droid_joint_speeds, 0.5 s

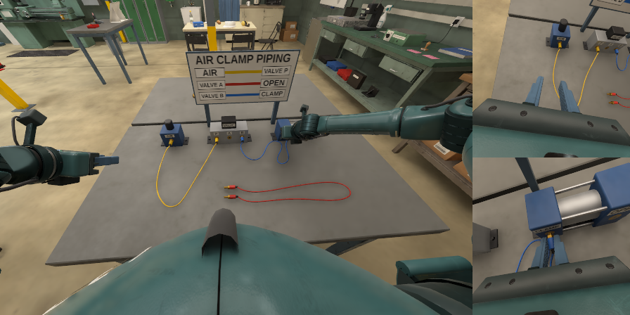R joints 91 43 -121 85 -132 36 75, 634 -271 911, 65 0 -76, -2 -100 -1, 13. L joints 57 98 -64 140 -123 47 47, 408 321 1058, 69 -14 -71, -19 -98 1, 32. Torso joints 448. Base. Head -4 48. Camera 107 -5 1374, 67 -5 -74, -7 -100 0

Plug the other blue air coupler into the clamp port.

[-0.01, -0.05, 0.00, -0.11, 0.08, -0.04, -0.07, 1.00, 0.00, -0.01, 0.00, -0.01, 0.00, 0.00, 0.00, 0.71, 0.000, 0.000, 0.000, 0.000, 0.00, 0.00]
